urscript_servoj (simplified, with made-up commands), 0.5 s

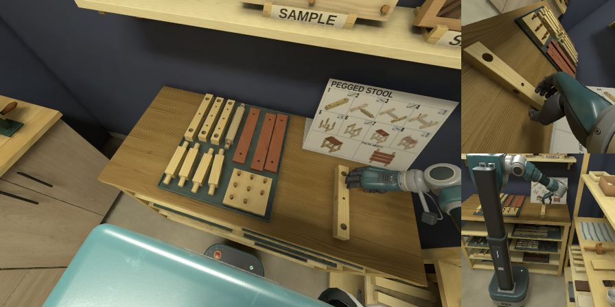R joints 21 58 -29 75 100 -71 -102, 477 -353 934, 17 0 -98, 0 100 0, 41, tips 14 19 124, 21 75 125, 4 75 125, -12 76 122, -27 78 109. Torso joints 877. Base. Head 18 60. Camera 116 14 1582, 48 16 -86, 31 -95 0
servoj([0.3634, 1.0051, -0.5133, 1.3112, 1.7495, -1.2437, -1.7742])
rq_move(145)
set_thumb([0.014, 0.019, 0.124])
set_index([0.021, 0.075, 0.125])
set_middle([0.004, 0.075, 0.125])
set_ring([-0.012, 0.076, 0.122])
set_little([-0.027, 0.078, 0.109])
set_torso([0.877])
set_base([0.000, 0.000, 0.0000])
set_head([0.3105, 1.0427])

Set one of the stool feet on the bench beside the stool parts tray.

servoj([0.3483, 0.9901, -0.5207, 1.3985, 1.7122, -1.2063, -1.6949])
set_thumb([0.015, 0.018, 0.124])
set_middle([0.004, 0.076, 0.124])
set_little([-0.027, 0.079, 0.109])
set_base([0.000, 0.000, 0.0004])
